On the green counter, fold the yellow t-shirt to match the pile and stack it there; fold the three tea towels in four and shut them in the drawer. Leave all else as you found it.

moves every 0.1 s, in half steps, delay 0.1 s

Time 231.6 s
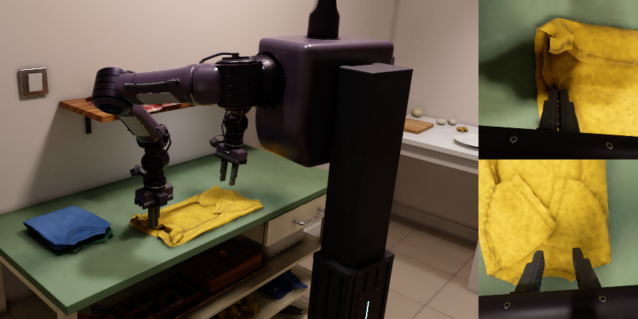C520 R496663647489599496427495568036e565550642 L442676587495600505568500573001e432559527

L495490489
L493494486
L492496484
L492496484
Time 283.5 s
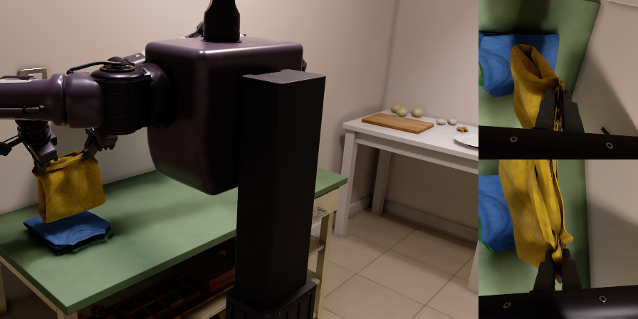C520 R394619581453582532441444558007e486533595 L371619556477579557434445550008e378549443

R470504531512502507500 L472502530509498506500
R474506529511502505500 L474502529512498507500
R476504525509500506500 L474504526512500507500
R478502524510500508500 L475502524512500507500
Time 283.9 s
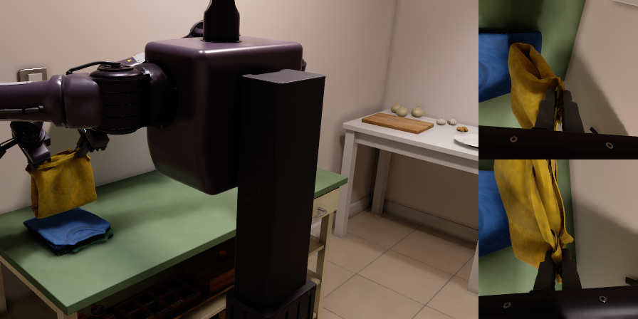C520 R387621588450578538444438555007e482535593 L364620563474574562436439546008e378551446

R480502520512502507500 L480504520511498505500
R482504519511502505500 L483504518509498506500
R485506517508502504500 L485504517508500504500
R488506515 L488506515505500504500e498502516
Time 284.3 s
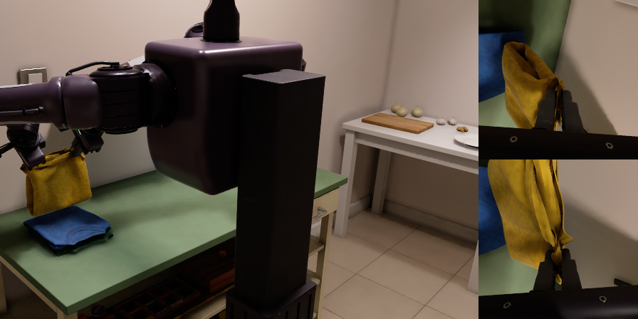C520 R382622593447573544447431550007e480537591 L359622568470568567438433541008e378554447

R490506514504500502500e488504489 L489506512504500502500
R493506512504500502500e489506491 L491504511504500502500
R494504506504500502500e490510492 L494504506504500502500
R498504504504500502500 L498504504504500502500
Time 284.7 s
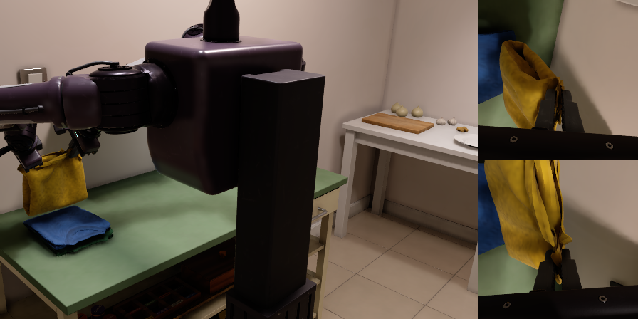C520 R378624596446571547449429548007e478538589 L355624571470566569439431539008e378554450

R499500503 L499500503
hold
hold
hold
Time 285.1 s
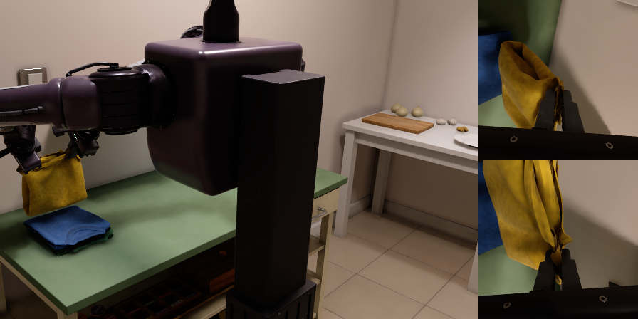C520 R377624596446569548449428547007e477539589 L354624571469564570440430538008e378555450

hold
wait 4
R499498503504500502500 L500498500504498502500
R495500503508498502500 L497498499507494503500
R488504503510496501500 L493502497509492503500
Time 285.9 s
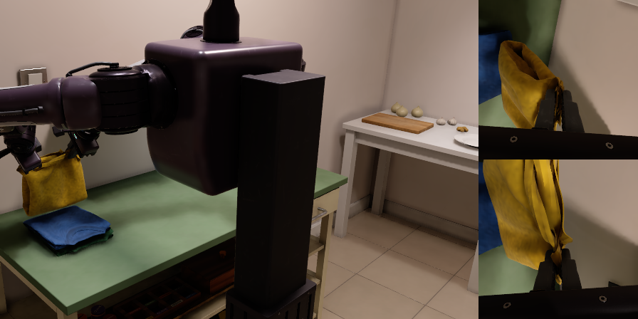C520 R377624597446569548450427547007e477539588 L354624572468564570440429537008e378555450

R483504504510496501500 L491504497509494503500
R482506505511496502500 L488506496509494503500
R482508505511496502500 L489508498509492503500
R487508506510496501500 L492510498509494503500
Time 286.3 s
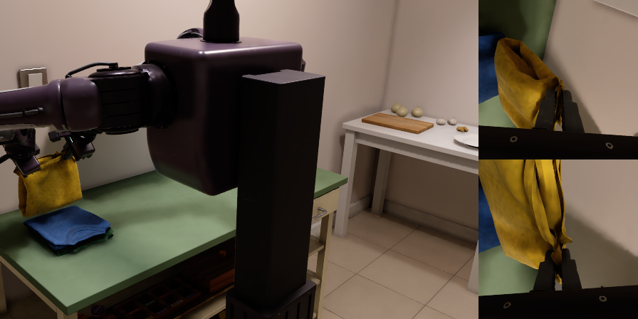C520 R373626597444565552449424539007e474541585 L352626571464558573440426530008e378558448

R492508503510498501500 L496508501507494503500
R498510501 L499510498504496502500
R502514499503498501500 L503512501
R506514501 L504514499
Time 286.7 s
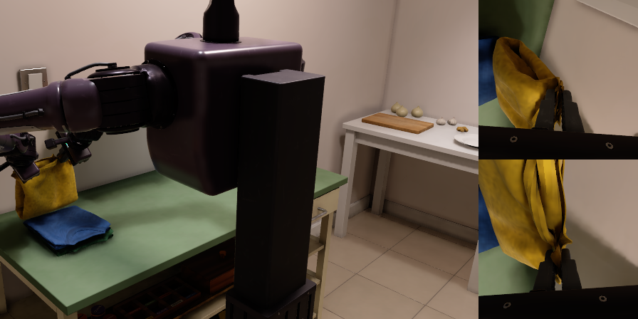C520 R370628598443561554448422534007e471544583 L350628571460555574440424524008e379560448

R506516498 L506514498
R509514496496500501500 L508514495499500498500
R513514491493498500500 L513514491496498498500
R521514488491496501500e509498511 L522512486494498499500
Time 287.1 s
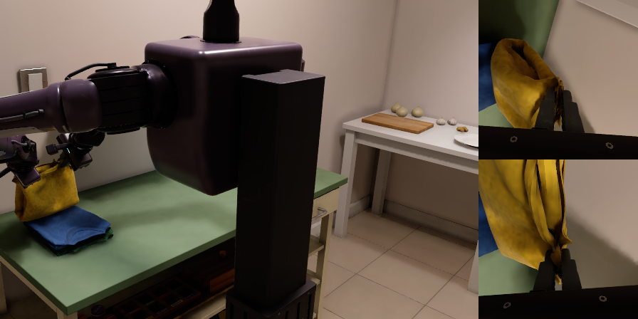C520 R371632598443562553448422534007e471545583 L351632570460555574439424524008e379562449

R528514484491496501500 L528512484492500498500
R530512483492498498500 L527514482492500498500
R527514482492498498500 L527514482493498497500
R525516484491496501500 L524516482494498499500
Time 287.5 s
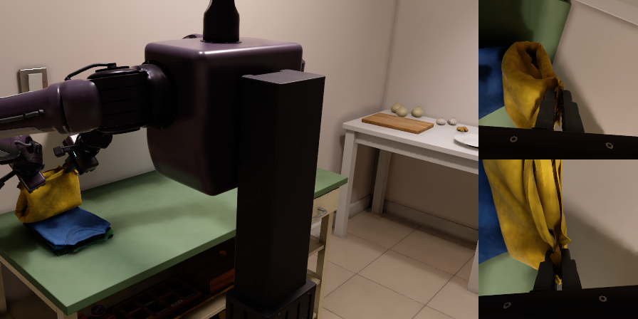C520 R376636594442566548447425538007e474545586 L355635567461560570438426528008e379562448

R525516484491496501500 L525516484494500499500e500498507
R526514485493498500500 L525516484493498500500
R525516484493498500500 L524514486494498499500
R525518484493498500500 L525518484494498499500
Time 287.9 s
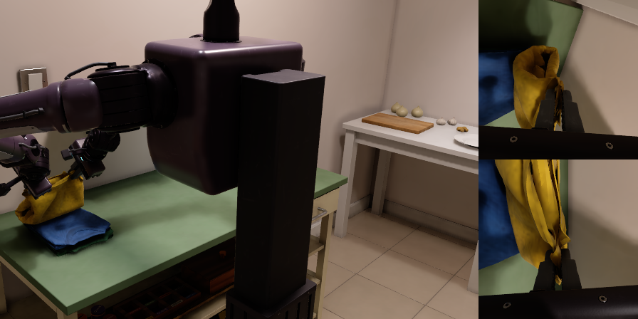C520 R381639591441568542446427542007e477545590 L360639564461563567437429531008e379562447

R523518485493496500500 L525518484493500500500
R523518485493496500500e519522518 L525518484493500500500
R526520485493498500500 L523518485494498499500
R524522486493498500500 L524520486494498499500
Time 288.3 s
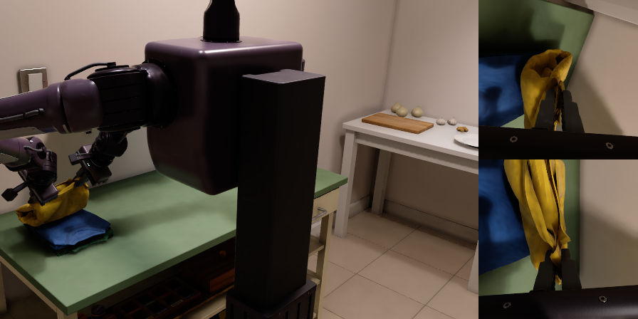C520 R385644587440571537445430544007e481547593 L365644560461567563436431534008e379563447

R523522485496498501500 L524522486
R523524485496498501500 L523524485497500499500
R523524485 L522524486496500501500
R523526487497498499500e510522508 L522526486496498501500
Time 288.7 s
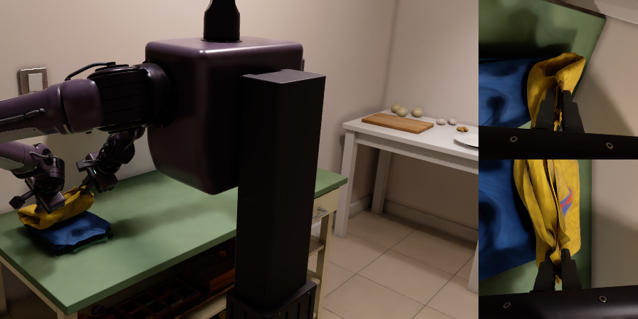C520 R390649584439572533444432547007e483550595 L370649557461569561436432536008e380565447

R523526487496498501500e517534508 L522526486496498501500
R521524488 L521524488
R518522488496498501500 L519522490497500499500
R518522488 L518524488496498501500
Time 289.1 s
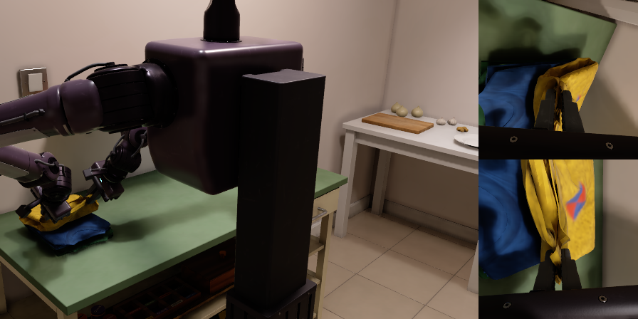C520 R394655581439573531444433548007e486555597 L374655554460571558436433537008e380567447

R517522489497500499500 L518522488496498501500
R517524489497500499500e509524503 L518522488497500499500
R517524489497498499500e515532505 L517524489497500499500
R518522491497498499500 L515522490497500499500e500506512
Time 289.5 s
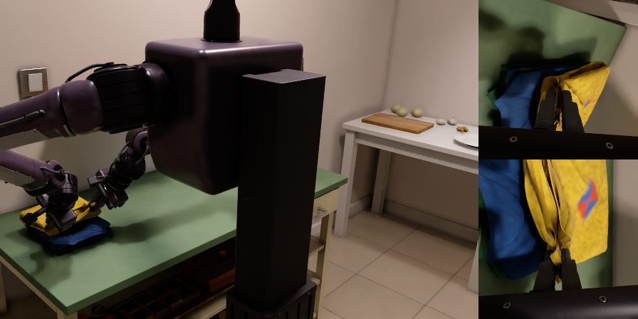C520 R398660579439574529443434549007e488559597 L378660551460573556435434539008e381569448

R516516492 L513516491497500499500
R510512493496500501500 L510512493496500498500
R508508495 L508510495
R505504497 L505504497497500499500
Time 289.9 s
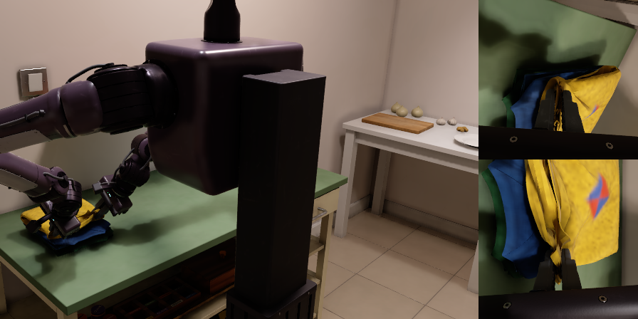C520 R400665577439575526443435550007e489562598 L380665550460574554435436540008e381571450

hold
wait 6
R502500499
L503502498
R503502498
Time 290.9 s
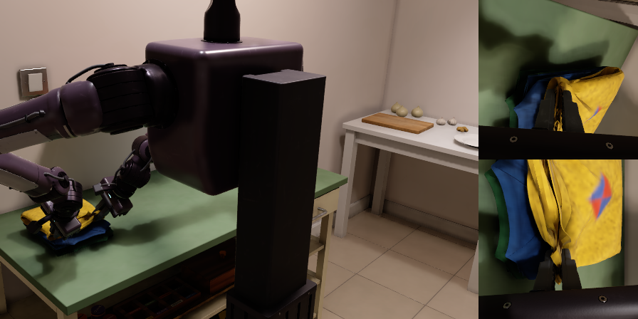C520 R400665577439575526443436551007e489563598 L380665549461575554435436541008e381571450

R505502497500498500505 L505502497500500500510
L505502497500500500504
L505500497
hold
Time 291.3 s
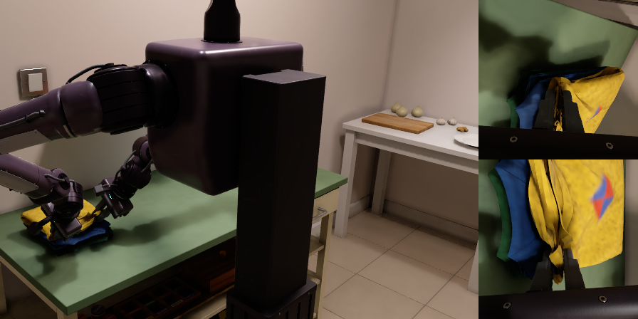C520 R401666576439575526442436550013e490563598 L381666549460574554435436540008e381571450

hold
hold
hold
hold
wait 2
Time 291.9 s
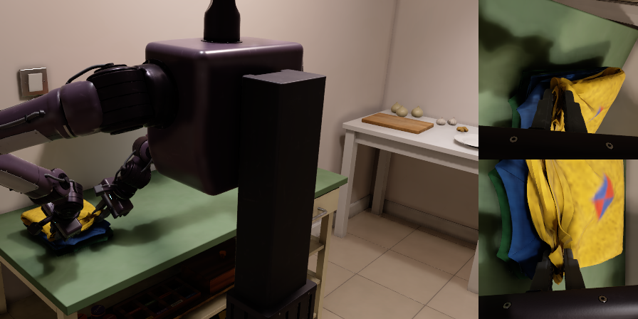C520 R401666576439575525442436550013e490563598 L381666549461575554435436541013e381571450

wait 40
R504498499500500500512 L502500499500500500511
hold
R503498498 L505498497500500500512
R507498496499500498500 L508498495
R511500491 L512500492497500499500
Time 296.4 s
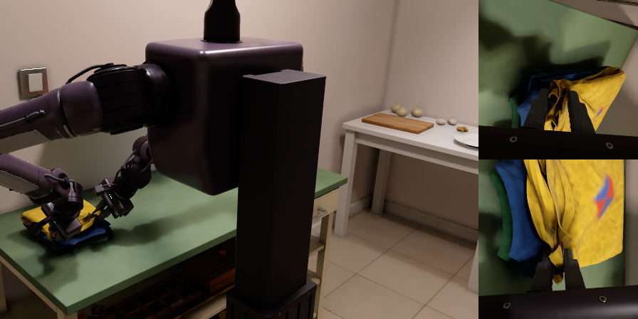C520 R401666576439575525442436550015e490563598 L381666549461575554434436540025e381571450

R515498490499500498500 L517500489
R520498487 L520500487499500498500
R522498486499500498500 L522498486499500498500
R523500485 L523498485498500497500
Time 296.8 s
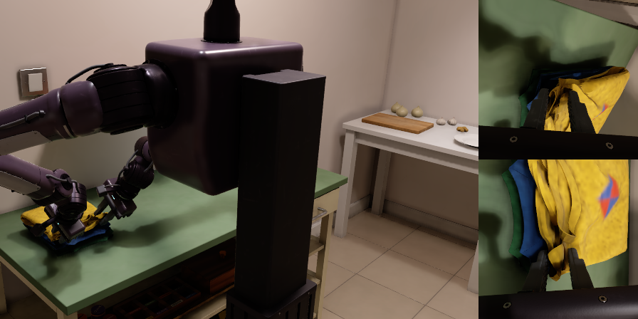C520 R404666573440576525441437551025e491563598 L384666546461576553434437541025e381571448

R523498485497500499500 L523498485
R523498485496500498503 L521498484499500498503
R522496486498500497500 L521496484498502497500
R522492486498502497504e501494502 L520492482498502497504
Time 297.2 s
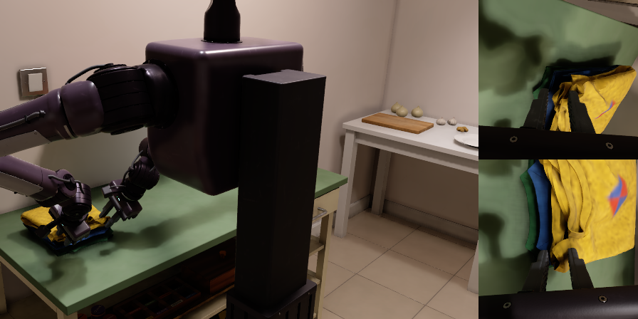C520 R409666570442578523440439552025e493563599 L389666543463577552433439542025e381571446

R522488486497502495500 L518488483497502495500
R522486486497502495500 L517484482495502496505
R523484487497500495500 L516482485495502496500
R522480490497500495503 L515480486497502495500
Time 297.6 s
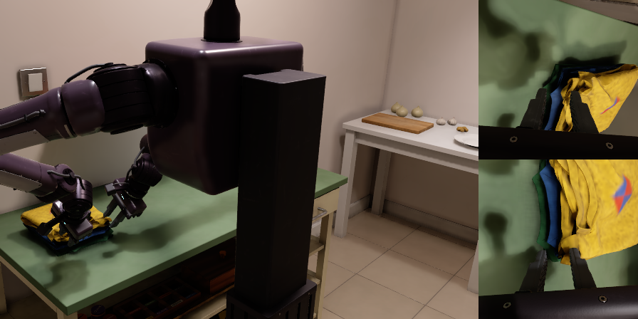C520 R414663567445580522439443554029e494562600 L392663539466580550431443545030e381570443

R522476493496502493500 L512478485494504494500e496482493
R524474493493502493500 L508474483493504493504
R526468495493504493500 L502468482491504494500
R528464499495504492504 L503464479491504494500
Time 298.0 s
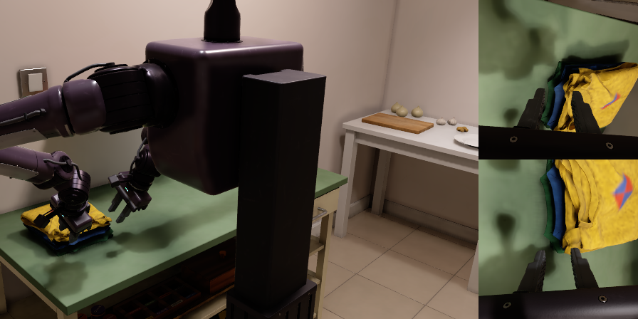C520 R418658566449584519436448557032e497560603 L394658535472583547430448549034e381566440

R529462500495502492500e514474510 L500460478493504493500
R529460500493502493500 L498460475493504493503
R527460501492504491500 L496460476491504494500
R526462502493504490503 L496462479491504494500
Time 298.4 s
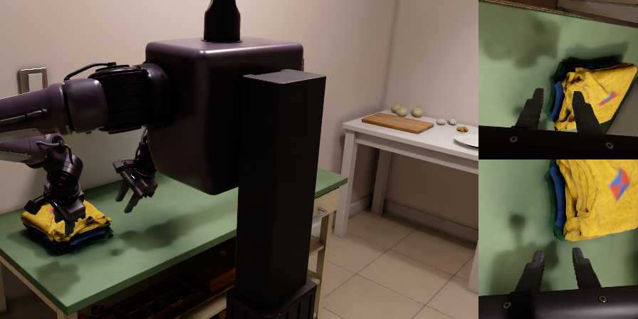C520 R424649565454588516435455561036e501555605 L394649530477587543429455554037e381561435

R524466503495502492500 L497466481490504492500
R520472501495502492500 L499470484490504492503
R516480499492504491500 L500480488491504494500
R513486501493504493500 L500488493494504494500
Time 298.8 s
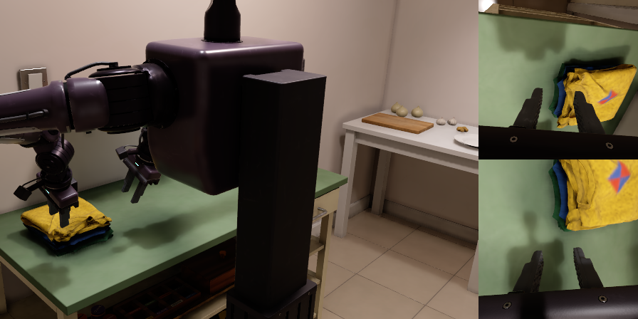C520 R429643566461591512433462564039e505551606 L393642527484591538429463560040e381557432

L501494497495504496500
R503498501499500498500
R502498499 L503498501500500500500
hold
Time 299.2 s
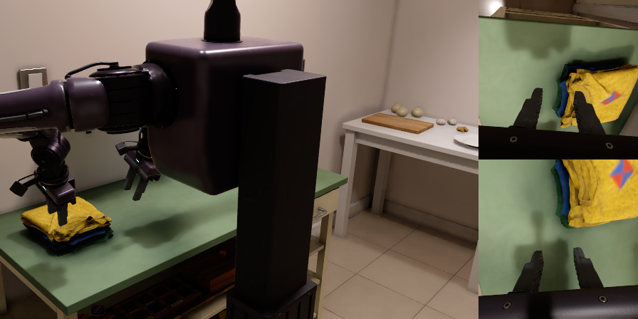C520 R430642566463593510433466566039e506549607 L392642526487593535429466562040e381556433

L503496498
R503490498e496488498 L503490498e499486506
R502476499e496474498 L503476501e499472506
R502460499e497462499 L503460501e499462506
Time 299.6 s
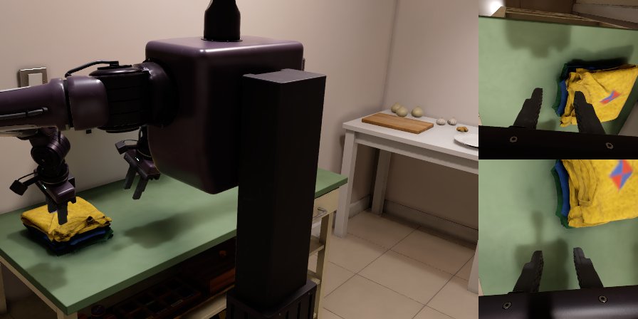C520 R430640566464593510433466566039e505548607 L392640526487593535429466562040e381554432

R503450501e500458500 L502450499e499460503
R504456499e500464500 L502456499e499466503
R503466501e500470500 L502464499e499470503
R502472499e497472499 L502470499e499472503
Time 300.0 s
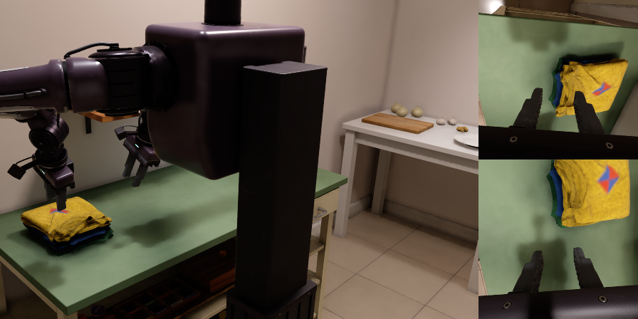C520 R430630566463592511433466566039e505540607 L392630526487593535429466562040e381546432

R502468499e497470499 L503468501e501468504
R504460499e499462498 L503460501e499460506
R503460501e500462500 L502462499e498462504
R503468501e497470499 L503468498e501468504
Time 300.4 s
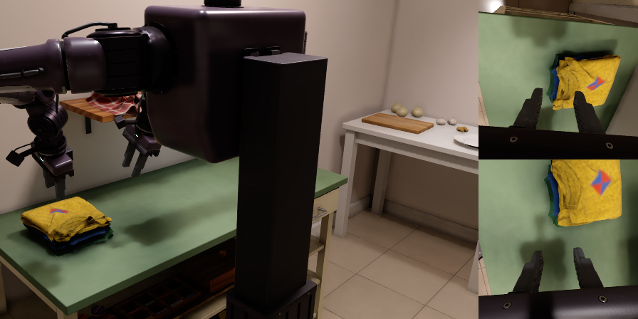C520 R430623566463592511433466566039e505532607 L392623526487593535429466562040e381538432

R503476498e497474499 L502474499e501472504
R503486498e496482498 L503486501e498478504
Le499494506
hold
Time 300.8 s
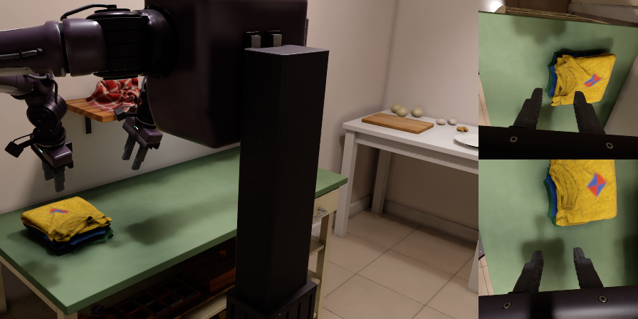C520 R430619566464593510433466566039e505526607 L393619526487593535429466562040e381532433

R501498502
hold
hold
B498495500
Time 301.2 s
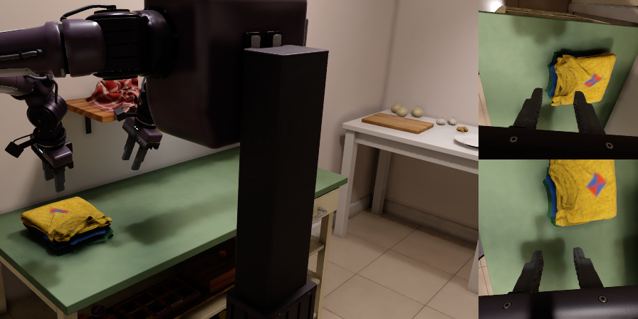C520 R430619566463593510433466566039e505526607 L393619526487593535429466562040e381532433

L502498499 B493486500
B487475500
B483465500
B479456500
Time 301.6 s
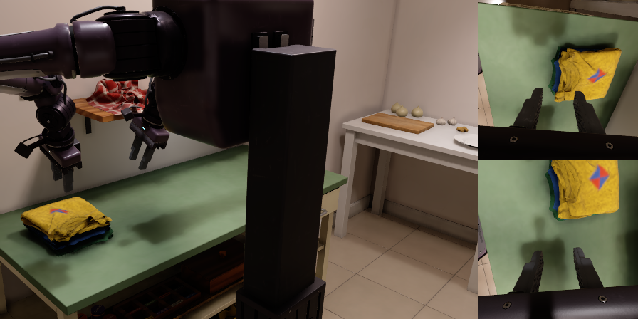C520 R436619569464593511433466566039e512526609 L399619528487593536429466562040e387532435

B475450499
B473446499
B472444500
B472443500
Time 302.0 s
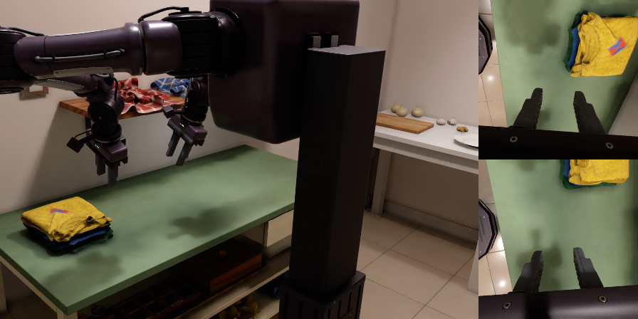C520 R462619579463592510433466566039e534526618 L425619538487593535429466562040e409532444

B473445500
B475449500
B478455500
B481463499
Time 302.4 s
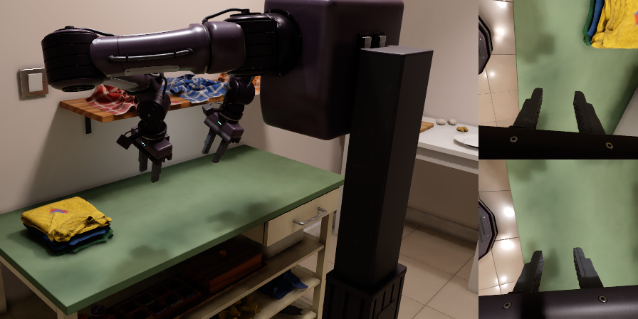C520 R486619588463592510433466566039e559526627 L449619547486593535429466562040e434532453

B486472499
B491482500
B496492501
hold
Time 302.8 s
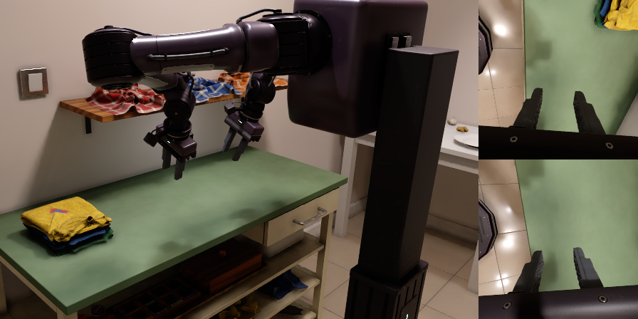C520 R498619593463592510433466566039e573526632 L461618552486593535429466562040e448532458

hold
hold
hold
hold
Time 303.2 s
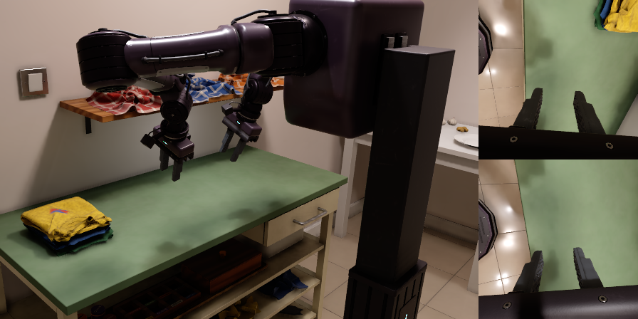C520 R497619592464593511433466566039e573526632 L459619551487593535429466562040e448532458

hold
hold
hold
hold
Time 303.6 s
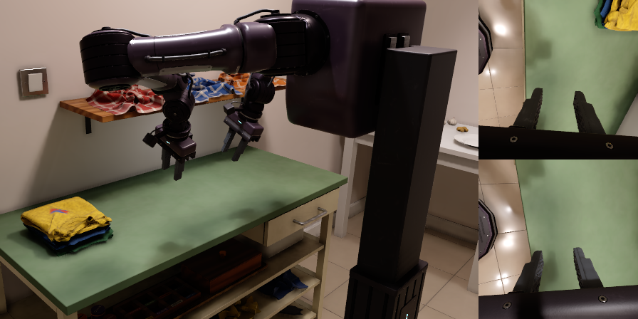C520 R498619592463592510433466566039e573526632 L460619552487593535429466562040e448532458

R499494506504500502503 L498494504502500503503
R498488511507502503504 L494488509503498508500
R494482520509502503500 L488482515504498509500
R488476529509500503506 L482476524504498509500
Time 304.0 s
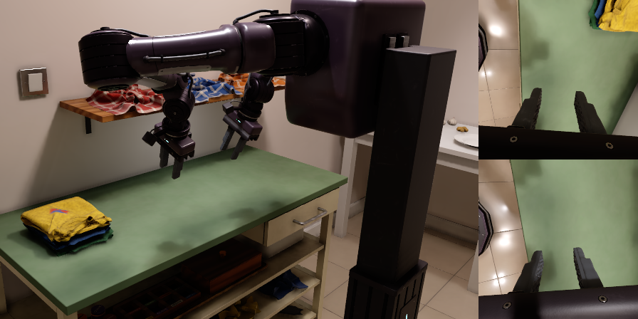C520 R496617594462592514434463566039e573525632 L459617553483592537430463561043e448532459

R483470540508500504500 L475470531503498508500
R479466545508502504500 L473466535501498509503
R477464549509502503500 L469462540502498511500
R476462551509502503503 L468460543504500509500
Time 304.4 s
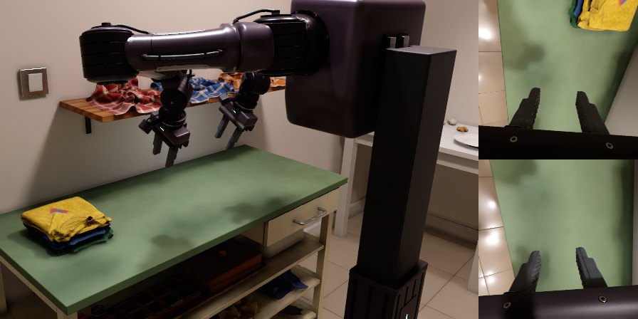C520 R492611603460589520436457563045e574522633 L453611560477589538432457559046e447531463

R475458553508502504500e504474499 L465458545504500509500
R473460554508502504500 L465460545504498509503
R473462554509500503500 L464462547504498509500e497484543
R473466554509500503503 L465466545503498508500e495484539
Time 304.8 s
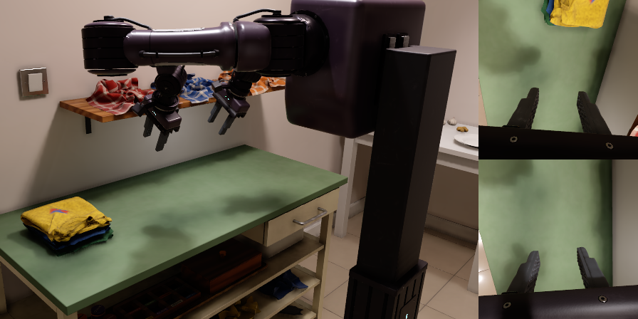C520 R486602615458587526438451561048e576517633 L444602570470586541435451557049e446529470

R473470549509502503500 L468470543503498508500e499488539
R474476544508502504500 L471476540504498509500
R474480541508502504500 L470478539504498509500
R473482542508502504500 L470482539504500509503
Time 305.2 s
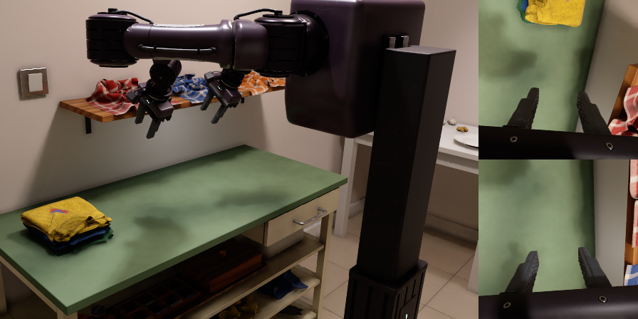C520 R479597626456584532440446559051e575515632 L437597580464584542437445555049e445526478

R471484543508500504500 L471484543503500508500
R469486544508500504500 L469486544504498507500
R468486545508502504500 L469484547505498508500
R468486545508502504503e480496492 L469486547504500509500
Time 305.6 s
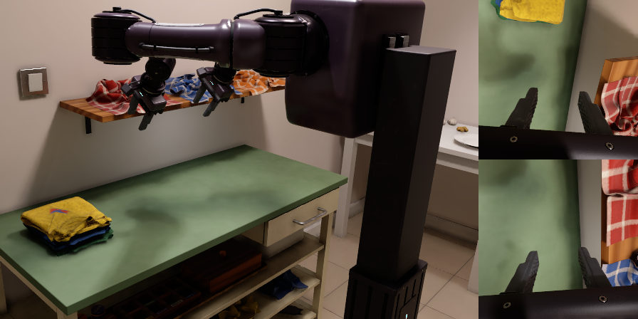C520 R472593636454580537442441556051e573515632 L429593590460580544440441553052e445525485

R469486544508500504500 L470486546503500508500
R470486541508500504500 L472486545504498507500
R473488539506502506500 L474488541504498507500e506496542
R474490536506502506500 L478490539505500508503e505494537
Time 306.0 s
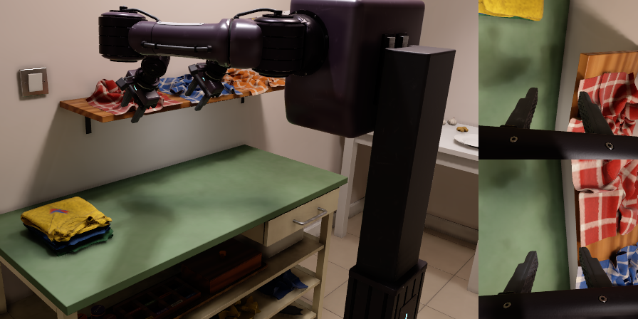C520 R464591646451577542444436553054e570514630 L422591600455577545443436551052e447525493

R478490531508500504500 L480488532505500508500
R482490524508500504500 L483490525503498508500
R488492515508502504500 L489492517503498508500
R494494509508502504500 L494494509504500507500
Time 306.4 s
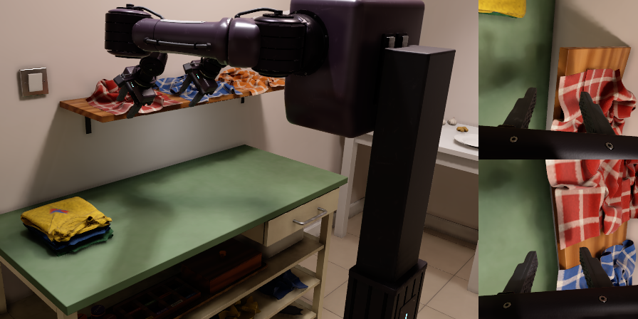C520 R459589652449573546446432550054e567515629 L418589608450573547446432549055e448524499

L498496504503500505500
R502498499
L503498498
hold
hold
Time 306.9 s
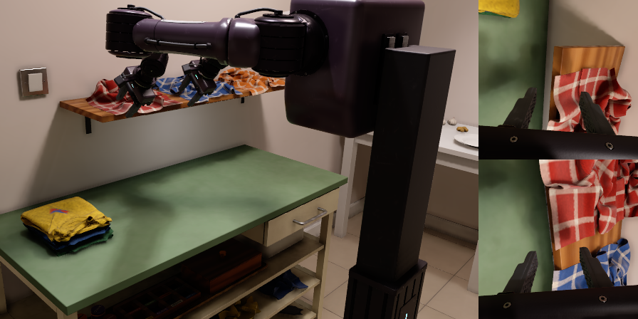C520 R458589654449571548448430548054e566515629 L417589609448571548448429548055e448525500

hold
L501498497
hold
L502498496
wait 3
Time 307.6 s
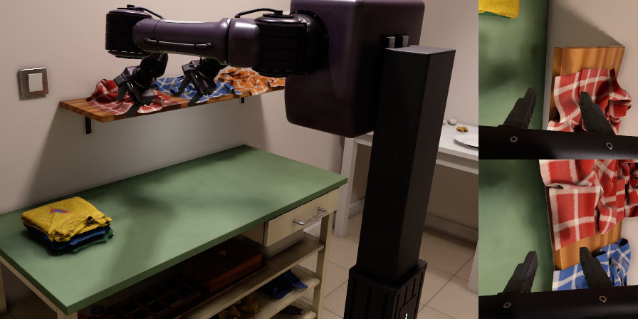C520 R458589654449571548448430548054e566515629 L417589608448571548448429548055e448525500

R500500500 L500500500
R496504501 L496504501
R491510501 L492510503
R487514502 L492514505
R485516503 L489518505
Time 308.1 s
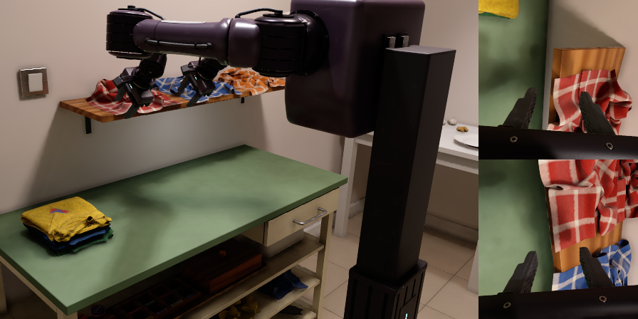C520 R457590654449571548448430548054e565516628 L415590609448571548448429548055e448525501

R488518503501500502500 L489518505
R489518502 L493516504
R494516502 L497514502
R498512501 L497512502
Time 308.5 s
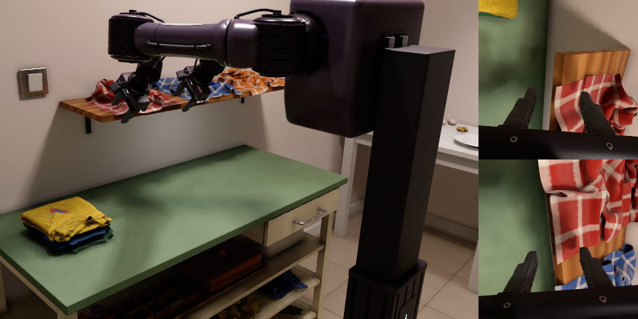C520 R453595655448571548448429548054e562519627 L413594611448571548448429548055e449527502

R499512503 L498512501
R500512500 L500512500
R500512500 L500512500
R500510500 L502510499
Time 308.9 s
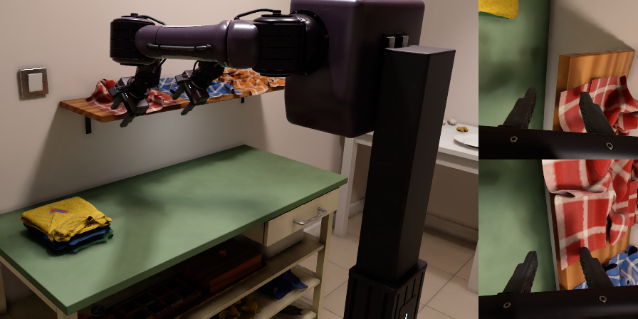C520 R453598656448571548448429548054e560521627 L412598611448571548448429548055e449529503

R502508499 L502510499
R502506499 L502506499
R503506498 L502504499
L502506499
